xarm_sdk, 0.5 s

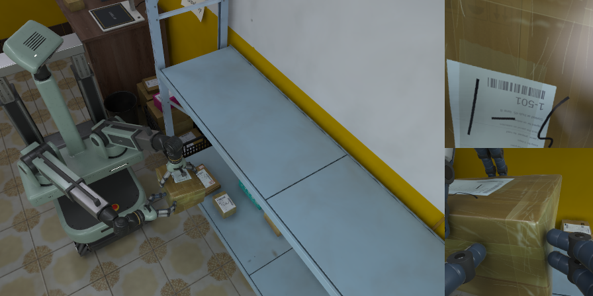R 549 263 441, -19 95 -25, 98 20 0, 56, tips 0 -39 145, 12 33 146, -12 35 146. L 474 351 457, 0 0 -100, -2 -100 0, 126, tips 0 85 139, 12 -89 137, -12 -88 137. Camera 1366 13 1807, -54 35 -77, 53 85 2
right.set_servo_cartesian([548.9, 262.8, 441.0, 179.8, -75.7, 101.5])
right.set_gripper_position(378)
right.move_thumb(0.0, -39.3, 145.5)
right.move_index(11.5, 33.1, 146.5)
right.move_middle(-11.5, 34.6, 146.5)
left.set_servo_cartesian([474.4, 351.0, 457.2, -179.8, -0.1, -1.2])
left.set_gripper_position(850)
left.move_thumb(0.0, 84.6, 139.2)
left.move_index(11.5, -88.9, 136.7)
left.move_middle(-11.5, -87.7, 137.2)

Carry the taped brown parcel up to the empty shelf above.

right.set_servo_cartesian([548.7, 266.9, 502.8, 179.9, -75.7, 100.4])
right.set_gripper_position(277)
right.move_thumb(0.0, -31.9, 145.1)
right.move_index(11.5, 30.6, 146.2)
right.move_middle(-11.5, 30.3, 145.8)
left.set_servo_cartesian([474.9, 347.4, 521.8, -180.1, -0.2, -1.9])
left.move_thumb(0.0, 68.1, 146.4)
left.move_index(11.5, -68.8, 145.8)
left.move_middle(-11.5, -66.5, 146.2)
